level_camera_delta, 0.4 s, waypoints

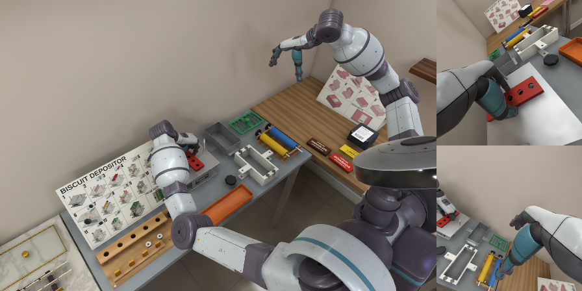R 304 656 1052, 0 100 0, -66 0 76, 119, tips 21 -14 152, 30 130 154, 6 130 155. L -99 1089 951, 1 100 2, -76 2 -66, 29, tips 22 -22 153, 22 -89 155, 9 -56 79. Base. Camera 2052, 3 73 68, 100 -4 0

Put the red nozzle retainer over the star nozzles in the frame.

R500500500 L500508500500500500485t502480497i503520495m500500500 B500500500
